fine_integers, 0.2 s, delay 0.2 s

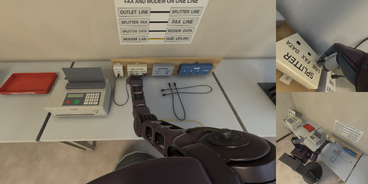R 667 -160 62, 99 -8 -14, -13 5 -99, 0, tips 9 32 103, 14 48 106, 5 38 53, -8 36 47, -18 35 43. Base. Head -19 55. Camera 119 -24 655, 54 -18 -82, -32 -95 0
66678,-16031,6151,-12332,13967,-11727,0,906,3230,10324,1353,4765,10612,527,3836,5267,-833,3606,4712,-1841,3487,4298,0,0,0,-3268,9637

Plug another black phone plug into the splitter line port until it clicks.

66440,-15992,6029,-12338,13962,-11765,0,1442,4838,9711,1709,2655,9719,527,3832,5166,-839,3617,4703,-1841,3587,4198,-19,7,1,-3268,9637
